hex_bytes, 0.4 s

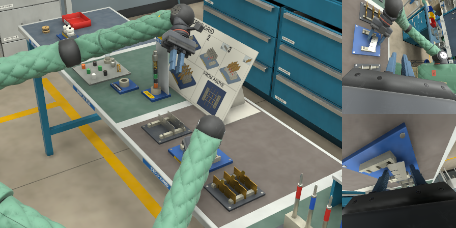R 75 994 1345, -18 82 55, -95 0 -31, 56. L 12 751 1482, -11 55 -83, -81 -54 -25, 16. Camera 1026, 0 53 85, 100 0 0

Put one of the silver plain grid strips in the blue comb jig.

8047FE7E57FF7FF7FFC4E801800801800800800DAB
